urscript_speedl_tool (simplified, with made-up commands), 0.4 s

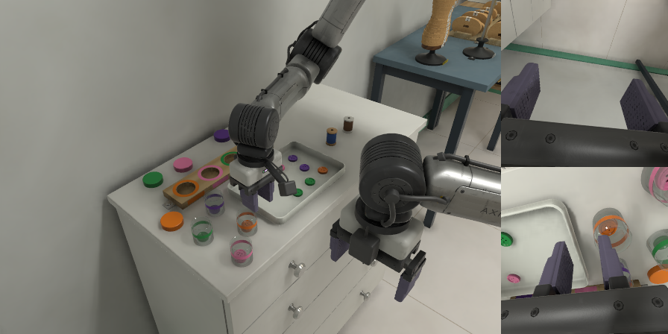R -13 549 613, 0 100 0, -72 0 -69, 32. L 152 476 374, 0 100 0, 72 0 -69, 94. Base. Camera 618, -3 61 79, 100 5 0

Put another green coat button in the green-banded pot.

right: speedl(in_tool([0.006, -0.195, 0.017, 0.00, 0.00, 0.00]), a=5)
right: rq_move(167)
left: speedl(in_tool([0.000, 0.000, 0.000, 0.00, 0.00, 0.00]), a=5)
left: rq_move(0)
set_base([0.000, 0.000, 0.000])
